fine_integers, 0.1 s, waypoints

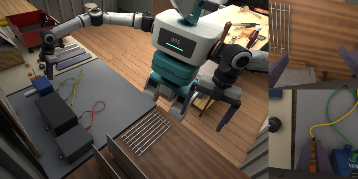R 582 -552 55, 21 -2 -98, 13 99 1, 11. L 424 291 268, 21 4 -98, -17 98 0, 128. Base. Camera 895 289 775, -58 -39 -71, -63 77 9
58204,-55190,5516,1949,29218,-88,1068,42430,29121,26835,-2567,29197,293,12800,0,0,0

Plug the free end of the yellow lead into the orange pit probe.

58761,-55078,5491,1939,29219,-116,0,42471,29035,26815,-2568,29201,291,12800,3,6,8
